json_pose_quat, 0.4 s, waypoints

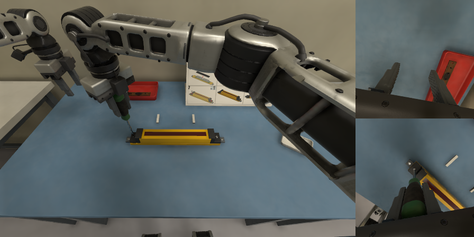R 420 152 176, 0 0 -100, 80 -59 0, 29. L 570 377 151, 1 0 -100, 100 -5 1, 57. Base. Head -2 49. Camera 118 -3 466, 66 -3 -75, -4 -100 0
{"right": {"position": [0.420, 0.152, 0.176], "rotation": [0.000, 0.893, 0.450, -0.001], "gripper": 0.029}, "left": {"position": [0.570, 0.377, 0.151], "rotation": [0.003, 0.723, 0.691, 0.002], "gripper": 0.057}, "base": [0.000, 0.000, 0.000], "head": [-0.042, 0.850]}

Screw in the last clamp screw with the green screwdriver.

{"right": {"position": [0.420, 0.152, 0.171], "rotation": [0.000, 0.898, 0.439, -0.002], "gripper": 0.019}}
